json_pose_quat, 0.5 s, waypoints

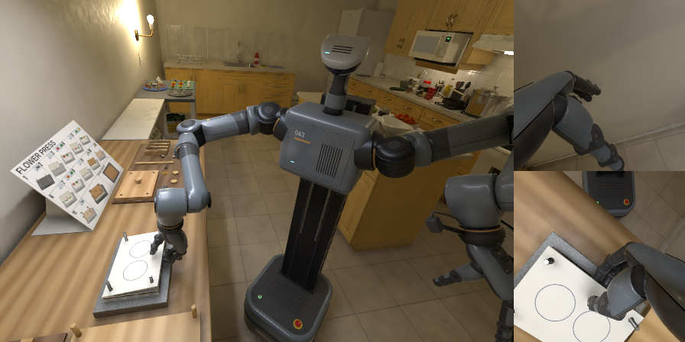R 588 -251 943, 48 -49 -73, -57 46 -68, 25, tips 17 30 123, 26 70 125, 6 72 125, -13 40 66. L 379 443 1116, -1 0 -100, -50 -87 1, 96, tips 17 13 122, 29 -106 123, 6 -107 125, -18 -107 121. Camera 839 223 1548, -72 -45 -53, -57 82 8
{"right": {"position": [0.588, -0.251, 0.943], "rotation": [0.123, -0.388, 0.844, -0.348], "gripper": 0.025, "thumb": [0.017, 0.030, 0.123], "index": [0.026, 0.070, 0.125], "middle": [0.006, 0.072, 0.125], "ring": [-0.013, 0.040, 0.066]}, "left": {"position": [0.379, 0.443, 1.116], "rotation": [0.003, 0.966, -0.260, -0.004], "gripper": 0.096, "thumb": [0.017, 0.013, 0.122], "index": [0.029, -0.106, 0.123], "middle": [0.006, -0.107, 0.125], "ring": [-0.018, -0.107, 0.121]}}

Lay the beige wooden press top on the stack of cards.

{"right": {"position": [0.584, -0.249, 0.937], "rotation": [0.084, -0.386, 0.898, -0.192], "gripper": 0.023, "thumb": [0.017, 0.028, 0.123], "index": [0.026, 0.067, 0.125], "middle": [0.006, 0.067, 0.125], "ring": [-0.013, 0.040, 0.067]}}
